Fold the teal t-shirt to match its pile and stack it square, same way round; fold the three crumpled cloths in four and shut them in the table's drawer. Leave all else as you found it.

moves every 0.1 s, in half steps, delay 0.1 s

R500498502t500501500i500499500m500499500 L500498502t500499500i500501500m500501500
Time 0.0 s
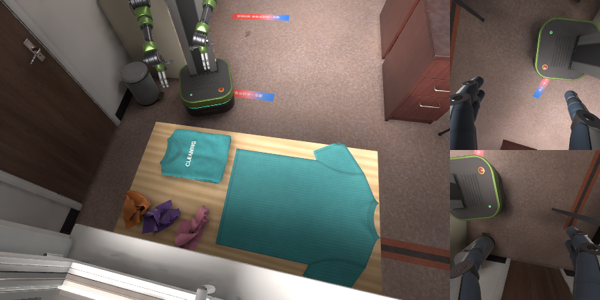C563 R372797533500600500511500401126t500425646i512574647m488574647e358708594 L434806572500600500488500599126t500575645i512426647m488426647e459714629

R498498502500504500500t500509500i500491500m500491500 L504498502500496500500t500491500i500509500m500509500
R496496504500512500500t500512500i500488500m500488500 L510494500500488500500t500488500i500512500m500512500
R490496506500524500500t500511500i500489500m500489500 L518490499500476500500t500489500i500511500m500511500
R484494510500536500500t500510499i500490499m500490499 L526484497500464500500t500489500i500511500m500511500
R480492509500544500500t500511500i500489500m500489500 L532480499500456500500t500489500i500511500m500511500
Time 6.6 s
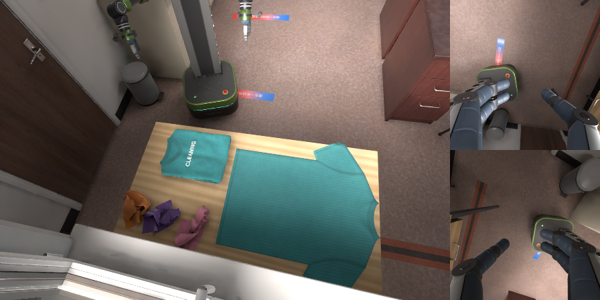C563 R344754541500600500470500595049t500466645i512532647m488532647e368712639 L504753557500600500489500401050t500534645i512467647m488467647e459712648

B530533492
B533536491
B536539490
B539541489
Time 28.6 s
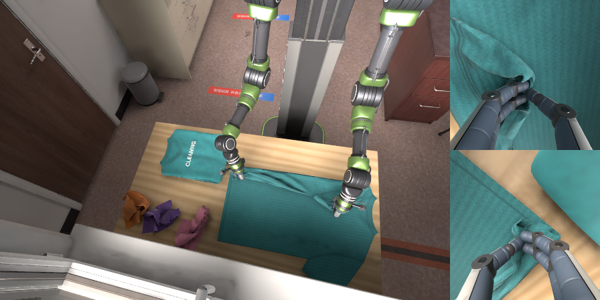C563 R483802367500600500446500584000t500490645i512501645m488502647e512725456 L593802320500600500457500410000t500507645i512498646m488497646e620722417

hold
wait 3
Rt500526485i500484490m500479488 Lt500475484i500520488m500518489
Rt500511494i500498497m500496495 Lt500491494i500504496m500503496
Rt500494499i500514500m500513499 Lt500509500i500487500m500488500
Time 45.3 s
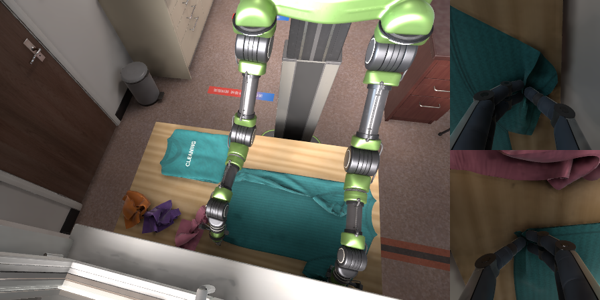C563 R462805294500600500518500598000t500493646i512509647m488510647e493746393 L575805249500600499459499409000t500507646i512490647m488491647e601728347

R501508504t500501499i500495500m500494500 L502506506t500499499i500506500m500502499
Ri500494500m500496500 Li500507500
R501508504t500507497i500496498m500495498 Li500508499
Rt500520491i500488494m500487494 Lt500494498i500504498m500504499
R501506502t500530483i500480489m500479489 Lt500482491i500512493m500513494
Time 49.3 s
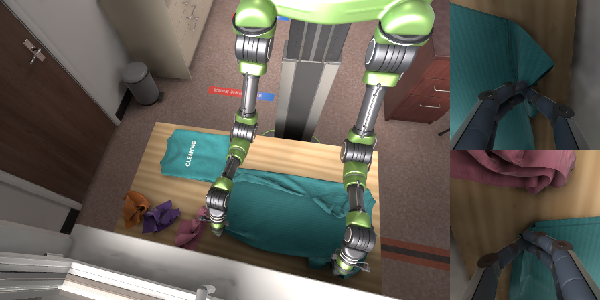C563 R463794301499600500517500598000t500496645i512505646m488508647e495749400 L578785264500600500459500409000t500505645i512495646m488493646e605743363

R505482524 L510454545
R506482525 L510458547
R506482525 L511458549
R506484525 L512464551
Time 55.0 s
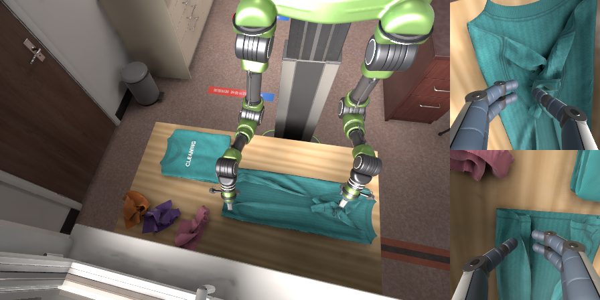C563 R476789330500600500502500600022t500480645i512519646m488519646e504758426 L599787329500600500448500415022t500520645i512481646m488481646e618758426

R569432474500456500500 L583444516500540500500
R571432474502456499500 L585444518499540498500
R571430474502456499500 L585442518499540498500
R568432475501458497500 L583446518499538498500
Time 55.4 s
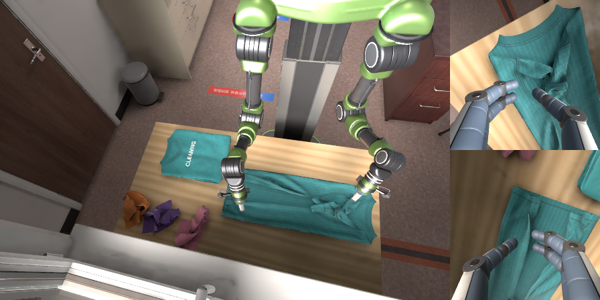C563 R487778326499600500477500597022t500480645i512519646m488519646e504757420 L613778331499600500430499428022t500520645i512481646m488481646e616759422

R559442480499464498500 L572452515502532499500
R545454484499472498500 L557462514502524499500
R529472491 L535476510502516499500
hold
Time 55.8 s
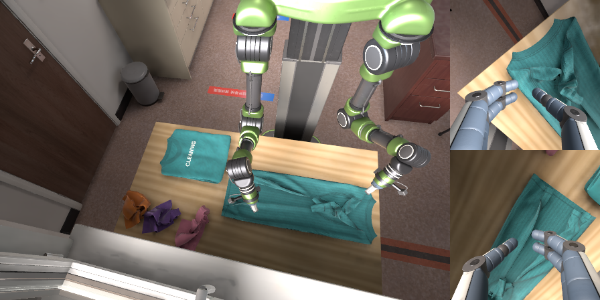C563 R497768322499600500456500590022t500480645i512519646m488519646e504755412 L625770334500600500418499443022t500520645i512481646m488481646e617759414

hold
hold
hold
hold
B500501500
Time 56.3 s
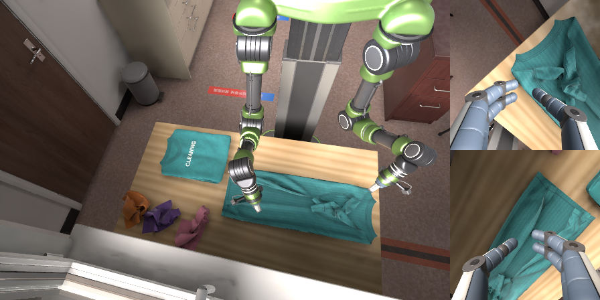C563 R499766321500600500454500589022t500480645i512519646m488519646e504754410 L627769335500600500416500446022t500520645i512481646m488481646e618759413

B500510500
B500524500
B500537501
B500541501
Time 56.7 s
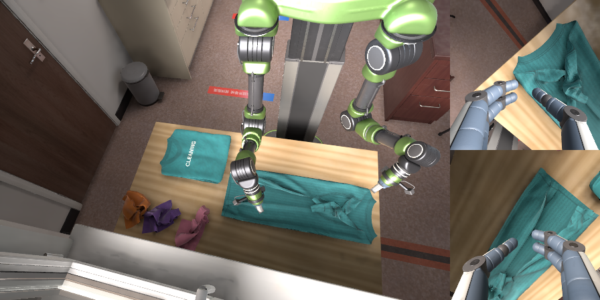C563 R503767321501600500454500589022t500480645i512519646m488519646e508754409 L631768334501600500416501446022t500520645i512481646m488481646e621759412

B500535501
B500520500
hold
hold
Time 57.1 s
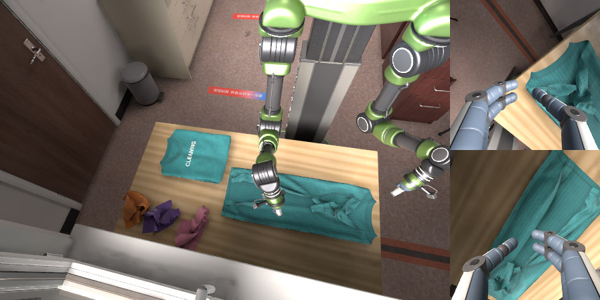C563 R519766317499600500454499589022t500480645i512519646m488519646e521754406 L647770330499600500416499446022t500520645i512481646m488481646e635759409

hold
hold
hold
R510496499
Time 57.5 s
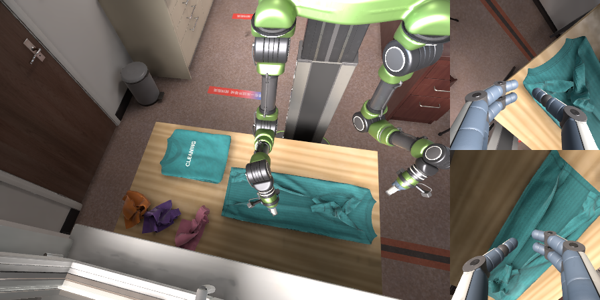C563 R515767318500600500454500589022t500480645i512519646m488519646e521754406 L643768331500600500416500446022t500520645i512481646m488481646e634759409

hold
hold
hold
hold
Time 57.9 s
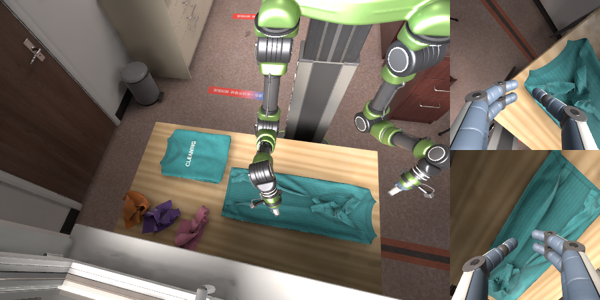C563 R517766317500600500454500589022t500480645i512519646m488519646e521754406 L645769331500600500416500446022t500520645i512481646m488481646e635759409

hold
hold
R518502497500496500500 L499504503500502500500t500499500
R537508493500494500500t500506498i500496499m500496499 L497508503t500494498i500504499m500504499
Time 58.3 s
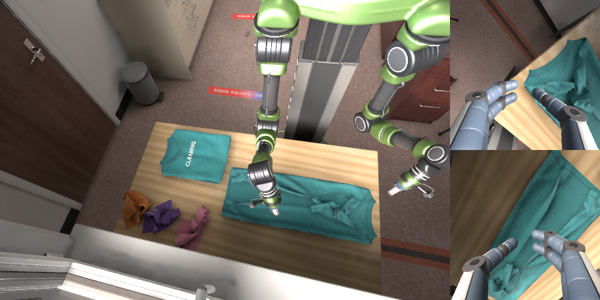C563 R516766318500600500454500589022t500480645i512519646m488519646e521754406 L644769331500600500416500446022t500520645i512481646m488481646e635759409

R568514483500488500500t500503500i500497500m500497500 L494516506500506500500t500498500i500503500m500503500
R589518477500484500500t500505498i500496499m500495499 L494522506500508500500t500494498i500505499m500504499
R602520473500482500500t500512495i500490497m500490497 L492526509500508500500t500501501i500501501m500501501
R608522471500480500500t500501500i500499500m500499500 L492526507500508500500t500496499i500503499m500503499
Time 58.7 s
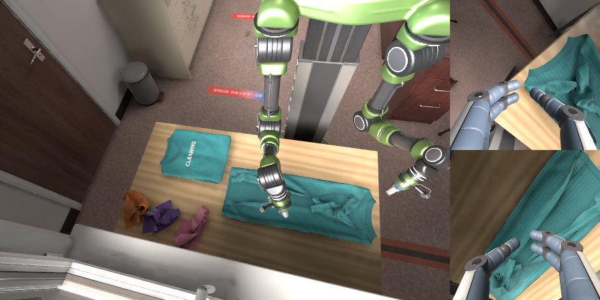C563 R527769314500600500448499585014t500485644i512516646m488515646e523754405 L643772331500600500414500449014t500515644i512484646m488484646e634759411

R611522472499480498500t500505499i500496499m500496499 L490526507500508500500t500502502i500499501m500499501
R611522472497480499500t500492504i500505502m500505502 L490526507500510500500t500502501
R609524473497482499500 L490526507500510500500
R609524473498482501500 L490526507498510501500i500499500
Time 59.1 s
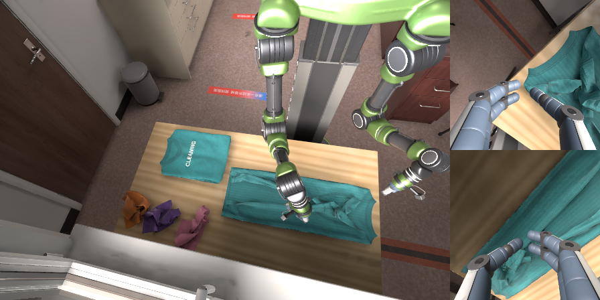C563 R546773309500600501438499579010t500486644i512514645m488513646e528753402 L642776332500600500412500453016t500517645i512484647m488484647e633759413

R608522471500482500500 L490526507498508501500
R608522471499480498500 L490526507500508500500
R608522471499480498500 L490526507500508500500
R607524473499478498500 L490526507500510500500
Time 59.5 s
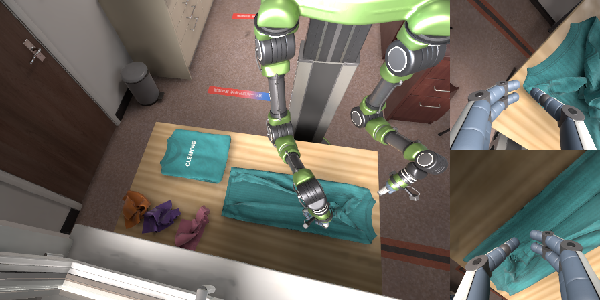C563 R564777304499600501430499572017t500482646i512516646m488516646e534751397 L640781333500600500409500458017t500517646i512484647m488484647e632759416

R609524473499478498500 L490526509500510500500
R607524473499478498500 L488526510500512500500
R607526473497478499500 L488528508500512500500
R607528473497478499500 L486528509500514500500
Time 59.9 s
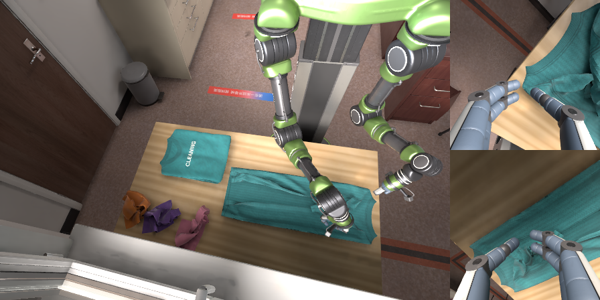C563 R582781299500600501422499562017t500482646i512516646m488516646e540746390 L639785334500600500407500463017t500517646i512484647m488484647e632759418

R605532474497478499500 L486530509500518500500
R605534474499478498500 L485530511500522500500
R604540476500478500500 L483532512498526501500
R602544477500476500500 L481532512498530501500
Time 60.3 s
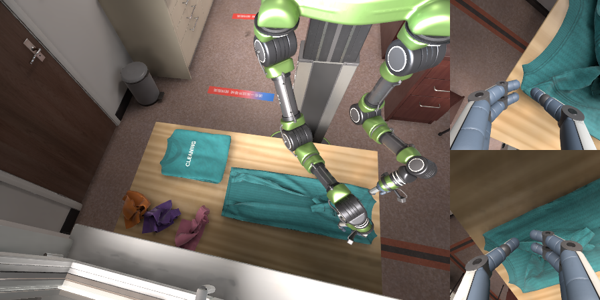C563 R600787294500600500414499552017t500482646i512516646m488516646e548740383 L637791335500600500404500473017t500517646i512484647m488484647e631759420

R598548478499476498500 L479534513500534500500
R596550479497474499500 L477532513500534500500
R580544482497478499500 L481528512500530500500
R563534487497482499500 L485522511500524500500
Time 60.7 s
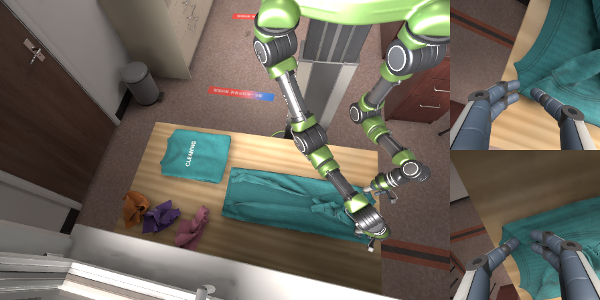C563 R616795290499600501408499539017t500482646i512516646m488516646e558729374 L633796337500600500400500492017t500517646i512483647m488484647e631758421

R536518493
hold
L497500503500502500500
hold
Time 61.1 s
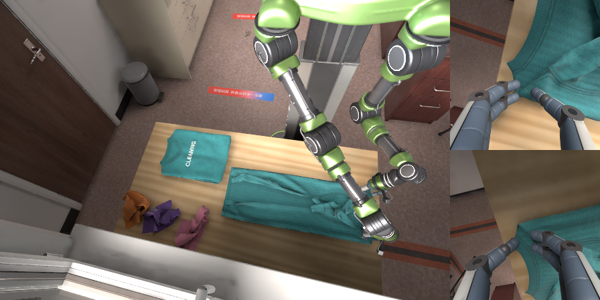C563 R623799288499600500406500533017t500482646i512516646m488516646e566715366 L632799338500600500400500500017t500517646i512483647m488484647e632758421

R497498505
hold
hold
hold
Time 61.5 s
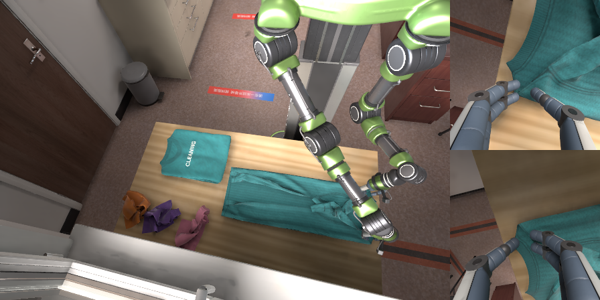C563 R623799289500600500406500534017t500482646i512516646m488516646e565716366 L632799338500600500400500500017t500517646i512483647m488484647e632758421

R495508506500498500500 L499508503
R488524510 L497526503
R486532510 L497534503
R488528510 L499528503
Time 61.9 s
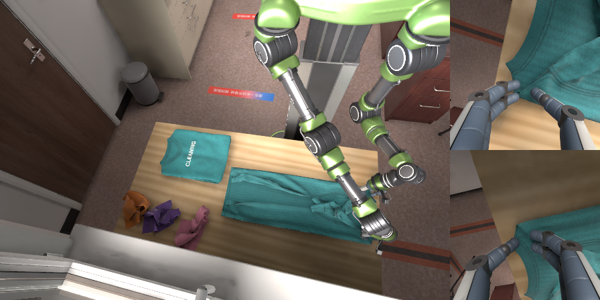C563 R622801289500600500406500533017t500482646i512516646m488516646e566715366 L632801338500600500400500500017t500517646i512483647m488484647e632758421

R494516506 L498514501498500501500
R497508505 L499508503
R497506505 L499506503
R495504506 L499506503
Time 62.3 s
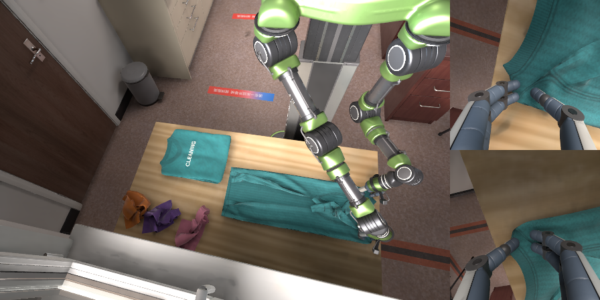C563 R621805290500600500406500533017t500482646i512516646m488516646e566713364 L632804338500600500400500500017t500517645i512483647m488484647e631758422

R495504506
Ri500501501
hold
L501504502t500502501
Rm500502501
Ri500502502
Rt500505500i500498501m500497501 Lt500497501i500504500m500505500
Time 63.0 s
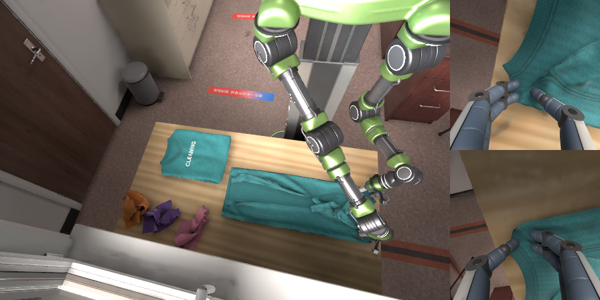C563 R621805290500600500406500533016t500482646i512516646m488516646e566711364 L632804338499600499400499500016t500517645i512483647m488483647e631758422

Ri500496501m500496501 Lt500496501i500505500
R497504505t500506500i500495500m500495500 Lt500495500i500505500m500506500
Rt500506500i500495500m500494500 L501504502t500501500i500505500m500506500
Rt500506500i500495500m500494500 Li500505500m500506500
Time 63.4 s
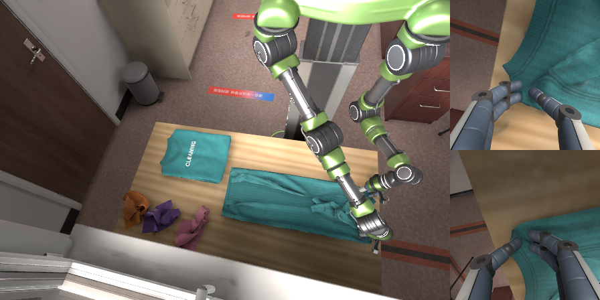C563 R621805290500600500406500533007t500488646i512512646m488512647e566711363 L631804338499600499400499500009t500514646i512488647m488488647e631758422

Rt500506500m500495500 Li500505500m500507499
Rt500506500i500496501m500494500 Li500505500m500507499
Rt500506499i500496500m500494499 Li500506500m500507499
Rt500506499i500500499m500494499 Li500506500m500506500
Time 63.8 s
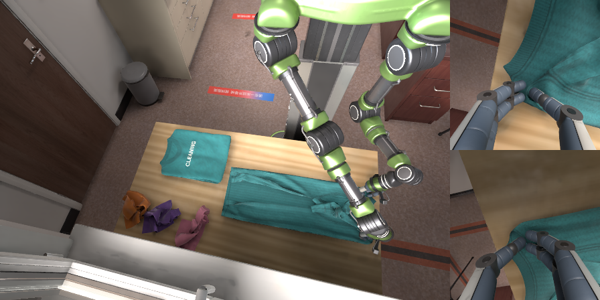C563 R621805290500600500406500533000t500494646i512509647m488507647e567710363 L632804338499600499400499500005t500515645i512493647m488494647e631758422

R497504505t500502499i500498499m500499499 Li500506499m500505499
Rt500512494i500490496m500491496 Lt500489496i500508496m500509496
Rt500523486i500481492m500482491 Lt500477489i500516491m500518490
Rt500529479i500476487m500476486 Lt500470483i500520487m500523486
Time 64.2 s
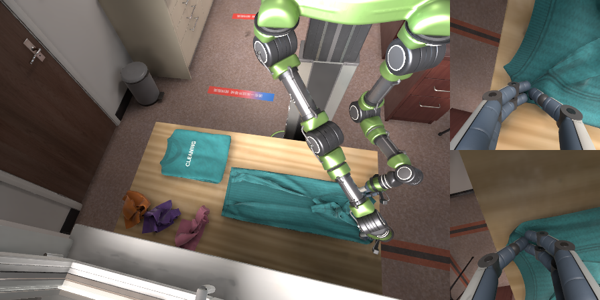C563 R621805290500600500406500533000t500498645i512507646m488504646e566711363 L632805338499600500400499500000t500512644i512501645m488500646e631758422

Rt500526481 Lt500474485
R497502505t500523484i500479489m500479488 Li500516490
Rt500521485m500481489 L499502503
R498502507 Lt500478487
hold
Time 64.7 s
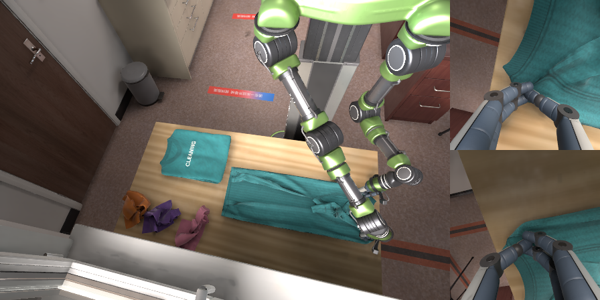C563 R621805290500600500406500533000t500503642i512504645m488500644e566711363 L632805338500600500400500500000t500507642i512504643m488500646e631758422

L498502501
R497504505 L498504501
hold
hold
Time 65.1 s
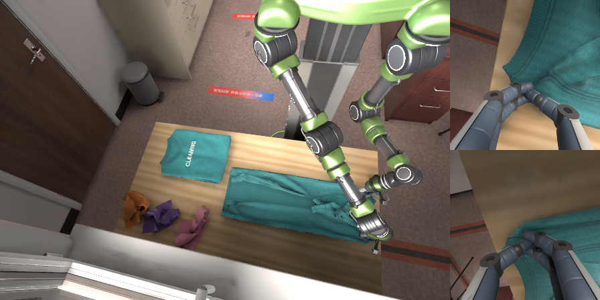C563 R621805290500600500406500533000t500503642i512504645m488500644e566711364 L632805338500600500400500500000t500507642i512504643m488500646e631758422

hold
hold
R497496505 L495494504
R492484507499502498500 L491482505498498501500
R482466510496506499500 L483466505496496501500
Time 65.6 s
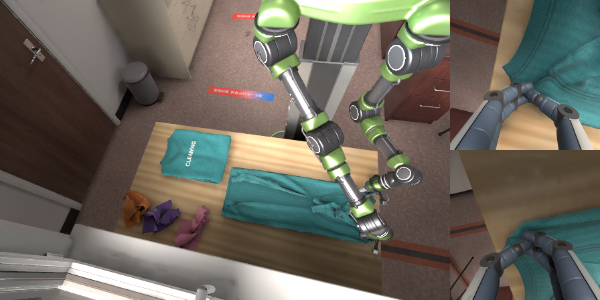C563 R621805290500600500406500533000t500503642i512504645m488500644e566711363 L632805338500600500400500500000t500507642i512504643m488500646e631758422

R473450513494508500500 L475452508492492502500
R464442513492510500500 L468446510492492502500
R458444513494510500500 L462446512492490502500
R456450514494510502500 L457450511494490502500
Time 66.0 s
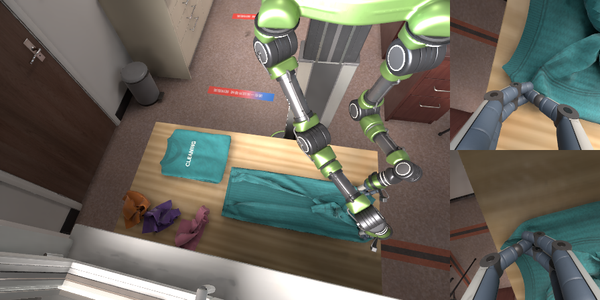C563 R618799291500600497407501536000t500503642i512503645m488500644e560728374 L628799339499600497400499497000t500507642i512504643m488500646e631758425

R456452514494510502500 L455452512494490502500
R455452512494510502500 L455452512494490502500
R455452512494510502500 L458452513494490502500
R461458510494508502500 L464458511494492502500
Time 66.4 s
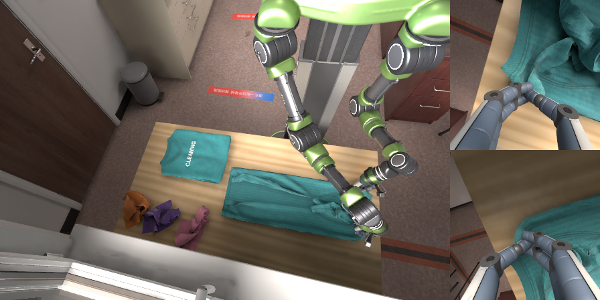C563 R611791292499600493409502542000t500503642i512503644m488500644e555736380 L621790340498600493400498491000t500507642i512504643m488500646e632757429

R469466509496506501500 L471466509494494502500
L481480506
R491490505
hold
